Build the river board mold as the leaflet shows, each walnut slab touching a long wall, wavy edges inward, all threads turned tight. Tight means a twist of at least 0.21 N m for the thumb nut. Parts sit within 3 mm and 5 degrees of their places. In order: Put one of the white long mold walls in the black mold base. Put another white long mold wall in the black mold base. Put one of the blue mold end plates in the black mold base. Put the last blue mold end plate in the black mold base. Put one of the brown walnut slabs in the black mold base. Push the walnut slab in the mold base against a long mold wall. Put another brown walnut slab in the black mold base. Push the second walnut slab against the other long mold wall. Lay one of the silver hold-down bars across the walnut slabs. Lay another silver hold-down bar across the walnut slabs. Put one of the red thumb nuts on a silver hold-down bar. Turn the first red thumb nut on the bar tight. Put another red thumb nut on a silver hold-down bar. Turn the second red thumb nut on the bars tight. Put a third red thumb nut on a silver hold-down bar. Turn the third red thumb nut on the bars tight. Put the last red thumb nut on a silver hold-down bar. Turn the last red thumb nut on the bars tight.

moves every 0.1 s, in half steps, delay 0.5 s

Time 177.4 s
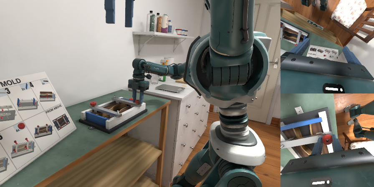C516 R504583498500600499585500447036e565544538 L487489382500600499468499405110e527454321

R500500500499390502500
R500500500499388502500
R500500500499390502500
R502500501499390502500
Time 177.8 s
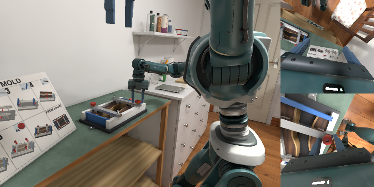C516 R504583498501600499598499519042e564541539 L487489382500600499468499405110e527454321

R500500500499390502500
R500500500499390502500
R500500500500388500500
R500500500500388500500
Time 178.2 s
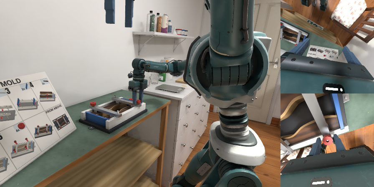C516 R504583498501600499560500580042e564539540 L487489382500600499468499405110e527454321

R498500499499390502500
R500500500499390502500
R500500500499390502500
R500500500499388502500
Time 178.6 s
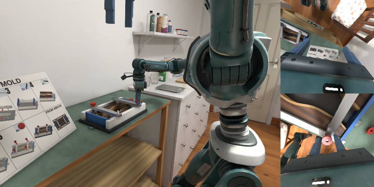C516 R504583498501600499480501598042e564536541 L487489382500600499468499405110e527454321

R500498500499388502500
R502500501500390500500
R500500500500390500500
R500500500499388502500
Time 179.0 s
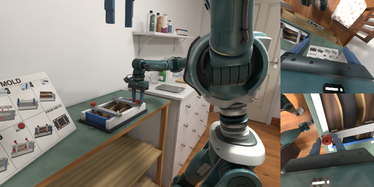C516 R504583498501600500413501550042e563534542 L487489382500600499468499405110e527454321

R500500500499390502500
R500500500500390500500
R500500500500388500500
R500500500500388500500
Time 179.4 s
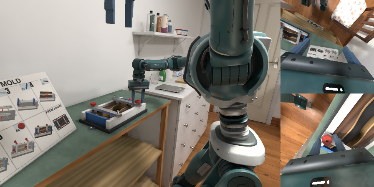C516 R504583498501600500409500458042e563531542 L487489382500600499468499405110e527454321

R500500500499398502481
R500500500499440502500
R500500500500490500500
R500500500501546498500
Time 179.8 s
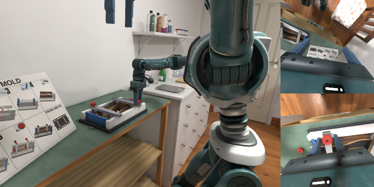C516 R504583498501600499461500408042e563530543 L487489382500600499468499405110e527454321

R500500500501586498500e500502500
R500500500501604498500
R500500500501610498490
R500500500501610498500
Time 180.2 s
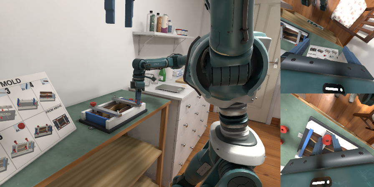C516 R504583498500600499518499402030e563528543 L487489382500600499468499405110e527454321

R500500500501610498500
R500498500501610498500
R500498500501610496500
R500498500501612496500
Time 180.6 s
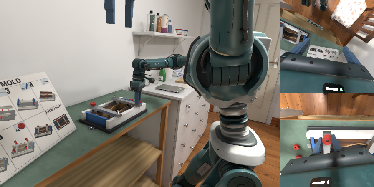C516 R504583498501600499455499411029e563529543 L487489382500600499468499405110e527455321

R498498499499612498500
R498498499499610498500e498500499
R498498499499610498500
R498498499499612498500
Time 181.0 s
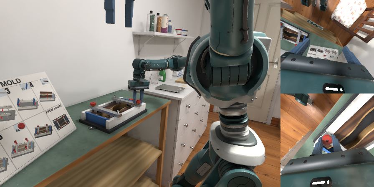C516 R504583498500600499403500474029e564531542 L487489382500600499468499405110e527455321

R498498499499612498500
R498498499499612498500
R498498499499612498500
R498498499499612498500
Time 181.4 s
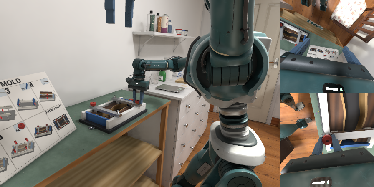C516 R504583498500600500416500555029e564533542 L487489382500600499468499405110e527455321

R498498499498610499500
R498498499500610500500
R498498499501612498500
R498498499499612498500
